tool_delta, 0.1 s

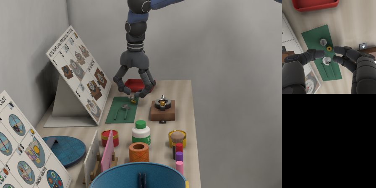R -58 618 1624, -9 100 4, 91 10 -40, 21, tips 0 -22 159, 15 21 160, -15 21 160. Base. Camera 1459, -2 36 93, 100 5 0

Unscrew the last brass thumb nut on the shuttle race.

R495508481513497540501t500500500i500500500m500500500 B500500500
